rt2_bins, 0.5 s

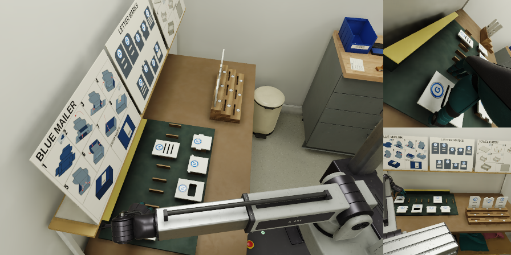R 765 -131 61, 1 0 -100, -36 -93 -1, 93, tips 15 -10 122, 21 104 119, 4 105 123, -12 106 119, -29 102 98. Base. Camera 676 371 1139, -14 -65 -75, -98 19 3

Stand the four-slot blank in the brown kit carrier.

0 126 129 115 127 130 130 0 128 131 128 128 127 128 128 124 128 128 125 128 128 125 129 128 128 128
